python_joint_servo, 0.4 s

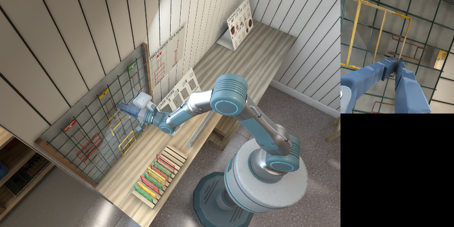R joints -17 41 113 4 -64 88, 751 198 565, 97 22 0, 0 0 100, 2. Torso joints 419. Base. Camera 254 536 1467, 27 -42 -87, -82 -57 2
arm.servo_j([-0.289, 0.713, 1.973, 0.070, -1.119, 1.542])
arm.gripper.move(0.002)
torso.move(0.419)
base.move(0.000, 0.000, 0.000)

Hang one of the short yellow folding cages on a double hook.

arm.servo_j([-0.284, 0.769, 1.937, 0.065, -1.139, 1.546])
arm.gripper.move(0.000)
